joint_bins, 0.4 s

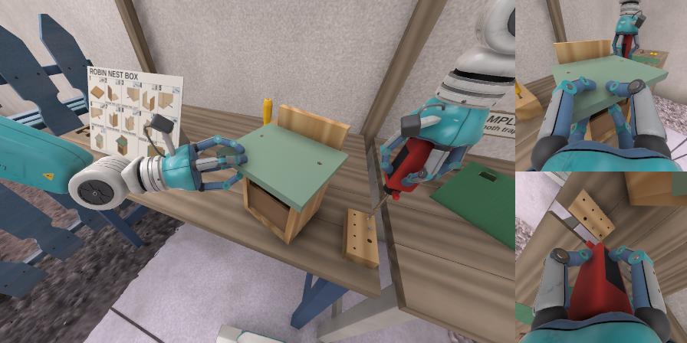R joints 67 49 -77 101 -102 77 -105, 441 -195 1036, 0 2 -100, 99 -16 0, 34, tips 0 -25 122, 22 0 122, 0 23 122, -26 0 122. L joints 45 55 -95 105 -110 -37 -62, 395 101 1046, 46 -89 -1, -63 -33 70, 17, tips 0 18 122, 19 0 122, 0 -13 122, -13 0 122. Torso joints 643. Base. Head 12 42. Camera 158 18 1244, 73 16 -67, 21 -98 0

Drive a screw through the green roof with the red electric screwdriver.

126 127 127 126 126 126 127 39 128 128 128 128 128 128 128 128 128 128 128 128 128 128 128 128 128 128 128 4 128 129 128 128 128 128 128 128 129 128 128 128 128 128 128 128 128 128
